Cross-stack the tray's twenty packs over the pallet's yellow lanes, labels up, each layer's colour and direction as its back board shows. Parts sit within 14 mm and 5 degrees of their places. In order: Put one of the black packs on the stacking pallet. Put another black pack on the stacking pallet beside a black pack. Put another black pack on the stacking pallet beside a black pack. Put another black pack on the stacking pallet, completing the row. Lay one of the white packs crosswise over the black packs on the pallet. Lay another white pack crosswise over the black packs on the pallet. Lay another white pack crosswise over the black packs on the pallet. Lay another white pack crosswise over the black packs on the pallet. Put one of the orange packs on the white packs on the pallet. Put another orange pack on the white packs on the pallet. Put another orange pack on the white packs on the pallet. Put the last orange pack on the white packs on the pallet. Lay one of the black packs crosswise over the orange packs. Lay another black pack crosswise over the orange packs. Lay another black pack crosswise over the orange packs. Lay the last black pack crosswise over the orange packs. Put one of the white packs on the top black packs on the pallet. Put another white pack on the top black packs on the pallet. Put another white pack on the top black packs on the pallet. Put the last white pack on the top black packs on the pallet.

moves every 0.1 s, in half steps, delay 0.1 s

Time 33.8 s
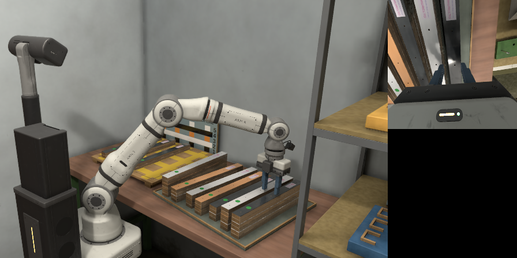C517 R571646532500600500568500427041e478572535

hold
hold
R500514500
R500528500
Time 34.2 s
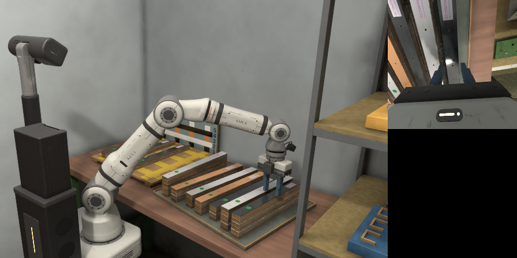C517 R571646532500600500568500427041e479573535

R500536500
R500534500
R500526500
R500518500
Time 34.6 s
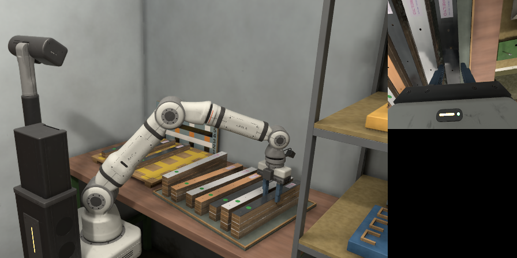C517 R571653532500600500568500427041e480574535

R499510498
hold
R500500500
R500498500500500500460
